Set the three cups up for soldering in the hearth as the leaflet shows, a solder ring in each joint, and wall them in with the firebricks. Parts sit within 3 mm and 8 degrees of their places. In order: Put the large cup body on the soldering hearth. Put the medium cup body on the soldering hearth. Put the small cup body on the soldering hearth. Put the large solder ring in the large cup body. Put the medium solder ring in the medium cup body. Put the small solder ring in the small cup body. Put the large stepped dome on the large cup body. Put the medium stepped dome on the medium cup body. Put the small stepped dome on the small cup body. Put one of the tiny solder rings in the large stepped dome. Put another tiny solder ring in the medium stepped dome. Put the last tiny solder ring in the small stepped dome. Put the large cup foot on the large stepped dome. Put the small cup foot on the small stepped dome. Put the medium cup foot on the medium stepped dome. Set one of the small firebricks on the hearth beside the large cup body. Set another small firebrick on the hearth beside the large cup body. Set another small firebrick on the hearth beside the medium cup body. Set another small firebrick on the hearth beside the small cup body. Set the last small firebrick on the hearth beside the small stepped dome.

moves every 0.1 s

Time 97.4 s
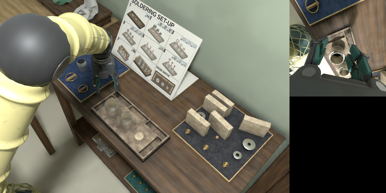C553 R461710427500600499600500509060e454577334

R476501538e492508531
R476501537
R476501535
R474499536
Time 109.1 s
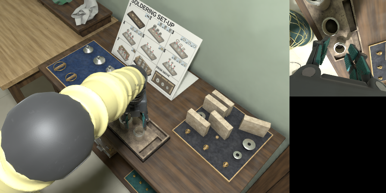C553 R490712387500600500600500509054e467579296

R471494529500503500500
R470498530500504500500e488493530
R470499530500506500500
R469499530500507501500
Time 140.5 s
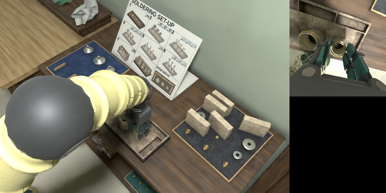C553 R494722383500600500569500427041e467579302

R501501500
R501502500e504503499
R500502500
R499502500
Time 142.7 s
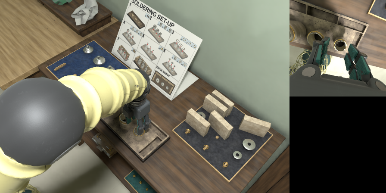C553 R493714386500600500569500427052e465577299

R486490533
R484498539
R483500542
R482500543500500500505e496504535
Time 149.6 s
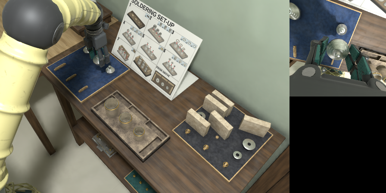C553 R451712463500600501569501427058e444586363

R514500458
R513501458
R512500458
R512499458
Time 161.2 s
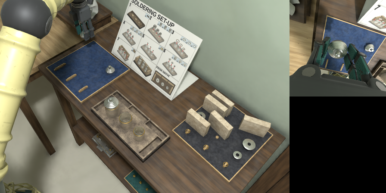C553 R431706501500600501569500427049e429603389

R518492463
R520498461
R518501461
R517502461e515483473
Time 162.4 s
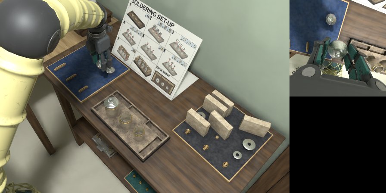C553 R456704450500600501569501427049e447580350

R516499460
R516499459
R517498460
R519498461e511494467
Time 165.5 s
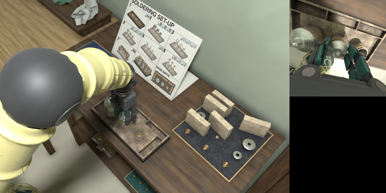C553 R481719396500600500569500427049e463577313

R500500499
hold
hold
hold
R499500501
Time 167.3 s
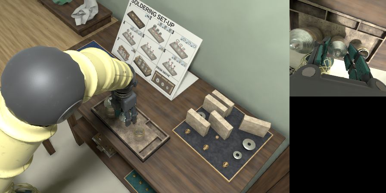C553 R482721396500600500569500427049e463577314

R500500500500500500515
R500500500500500500511
hold
hold
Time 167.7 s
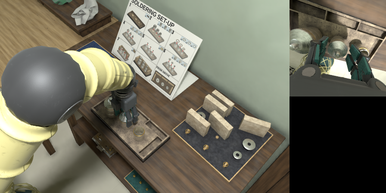C553 R482721396500600500569500427060e463577314

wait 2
R499496500
R499492500
R500486500
R500480501e496496487
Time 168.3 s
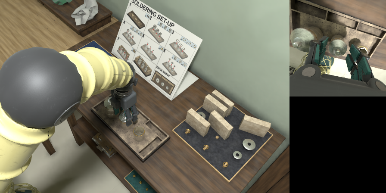C553 R482718396500600500569500427061e462576312

R500474502
R498471505
R494477517
R490487530e496500519
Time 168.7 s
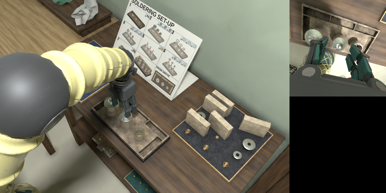C553 R481707398500600501569501427061e459573309

R489495540
R489499542
R488500542
R487500541e497507533
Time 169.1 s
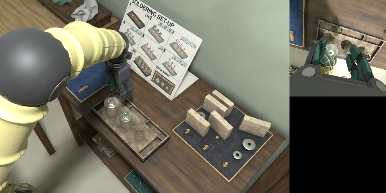C553 R476705418500600500569500427061e457575323

R487499541
R487498541
R487497541
R488498539e495509529
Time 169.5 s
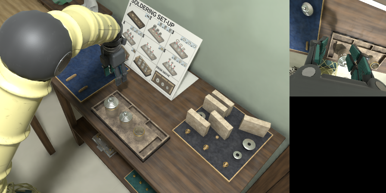C553 R470704436500600500569500427061e454578338

R489500538
R490502539
R488503540
R488504540e494515531
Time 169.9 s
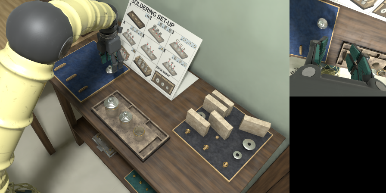C553 R466705451500600500569500427061e451584352

R488508537
R488515533501500500495
R489525529
R492533523
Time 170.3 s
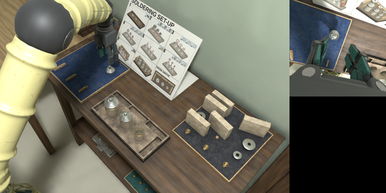C553 R460712469500600500569500427056e448592366

R496536514e502521522
R499534505
R501528501
R501521500
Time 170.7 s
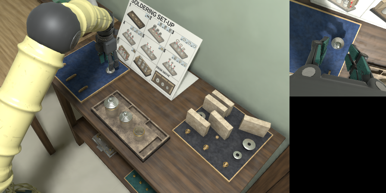C553 R459726473499600500569500427056e449600374

R500515500
R500510500
R500507500
R500505500
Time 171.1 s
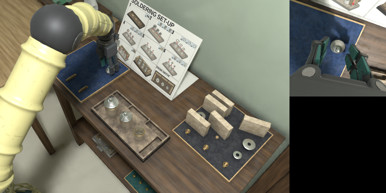C553 R459731473500600500569501427056e449602377

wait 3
R499500500
hold
R499500500
hold
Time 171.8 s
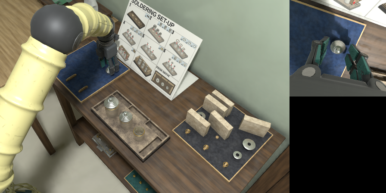C553 R459732473500600500569501427056e449602377

hold
R499502500
R499504500
R499505500
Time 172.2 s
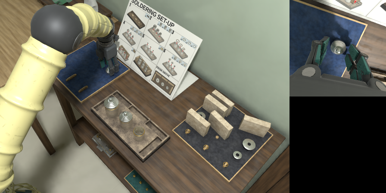C553 R459734473500600500569501427056e449603377

R499504500e503503501
R500504500
R501505500
R501505500
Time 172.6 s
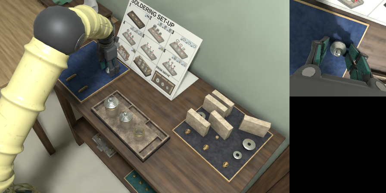C553 R459736473500600500569501427056e450604378

R500503500
R499502499
R499502499500500500492
R500501500
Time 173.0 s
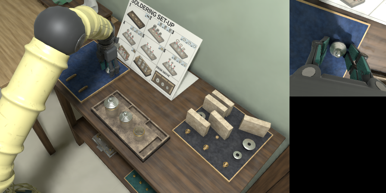C553 R459737473500600500569501427050e450604378

hold
hold
R500500500500500500490
hold
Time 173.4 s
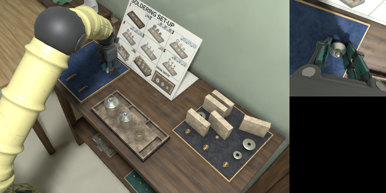C553 R459737473500600500569501427042e450605378

hold
R499500500
hold
hold
R500497500
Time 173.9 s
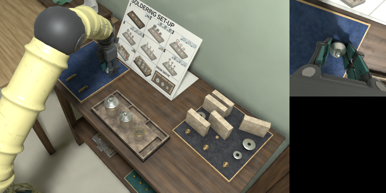C553 R459737473500600500569501427042e450605378

R500494500
R500488500
R500484500
R501477500
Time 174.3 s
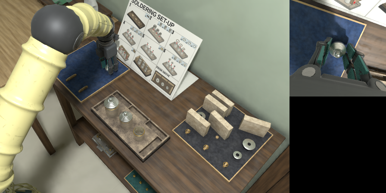C553 R459731473500600500569501427042e449602377

R502470500
R501463500e498486487
R501459500
R503461491
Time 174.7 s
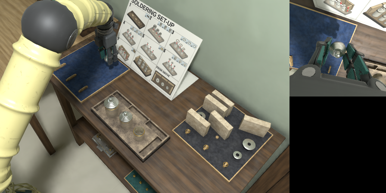C553 R460715472500600501569501427042e448596371

R505466480
R510474469e506480469
R514482462499500500500
R516492460
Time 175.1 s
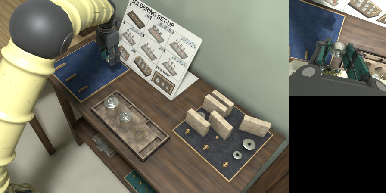C553 R464705460500600501569501427042e450586357

R516498459e513488468
R516500459
R516500459
R516500460
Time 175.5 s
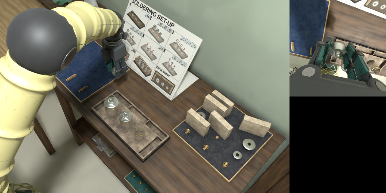C553 R472705440500600501569501427042e455581342

R516500461
R516499460e510494466
R515498459
R515499460
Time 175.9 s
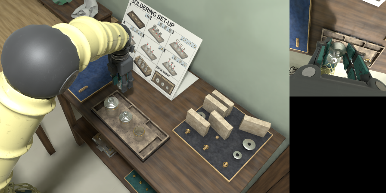C553 R479705422500600501569501427042e459578327

R515500461
R514499462
R513499461e506496466
R514499459
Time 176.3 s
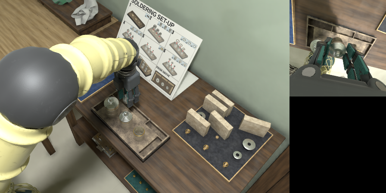C553 R486704404500600501569501427042e461576312

R516500459
R515500459e503500464
R512502460
R510512468
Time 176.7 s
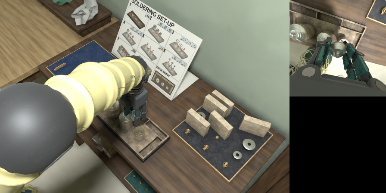C553 R491705388500600501569501427042e463575296

R507522478
R504527490e509507505
R501525498
R500518501
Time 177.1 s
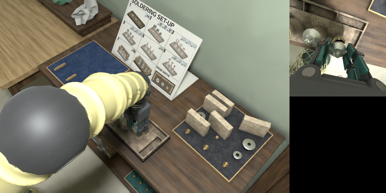C553 R494717382500600500569500427042e467578297

R500510501
R499505501
R500503501
R501503501
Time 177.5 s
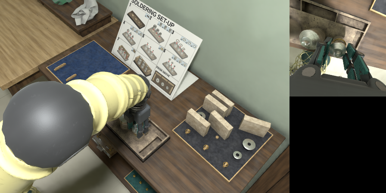C553 R494719382500600500569500427042e468579299

R501502500
R500501500
R500501500
hold
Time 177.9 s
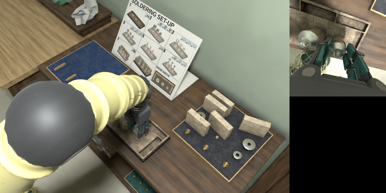C553 R494721382500600500569500427042e468579300

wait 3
R500500500
R500501500
R500501500
R500501500
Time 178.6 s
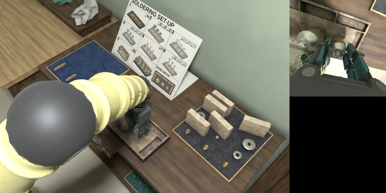C553 R494721382500600500569500427042e468580300

R500501500
hold
R500500500
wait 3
R500500500
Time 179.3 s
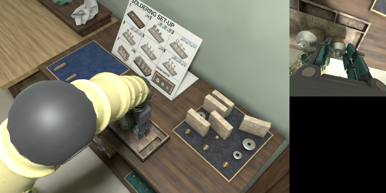C553 R494721382500600500569500427042e468580300

R500501501
R500502501
R500502500
R500502500
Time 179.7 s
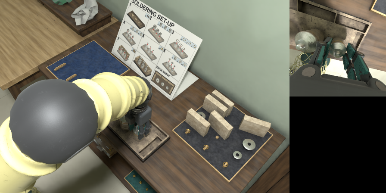C553 R495723382500600500569500427042e469580301

hold
R500500500
hold
R499500500
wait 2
R500500501500500500515
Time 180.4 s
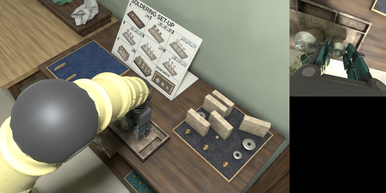C553 R495723382500600500569500427042e469580301

R500500501500500500510
hold
hold
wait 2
R499496499
